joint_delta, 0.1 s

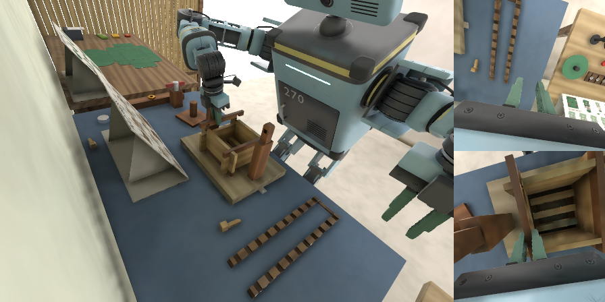R joints 127 42 -101 122 -75 85 77, 376 -163 153, -21 0 -98, 0 100 0, 11. L joints 124 74 -72 112 101 -112 -138, 417 403 297, -1 1 -100, -2 100 1, 26. Torso joints 393. Base. Camera 776 359 567, -51 -57 -65, -80 59 11

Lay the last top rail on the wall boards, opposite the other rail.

R495496498501495496503489 B500500500
